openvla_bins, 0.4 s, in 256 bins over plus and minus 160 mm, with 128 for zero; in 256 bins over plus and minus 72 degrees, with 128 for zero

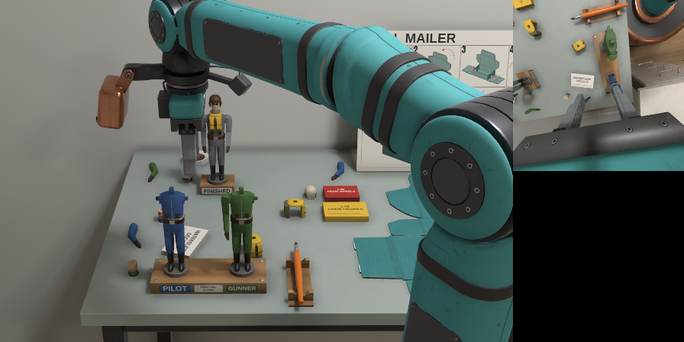R -104 -19 1130, 1 89 47, 2 47 -89, 51. Base. Camera 718, 0 -89 -46

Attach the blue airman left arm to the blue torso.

180 97 189 129 127 121 119 128 128 128
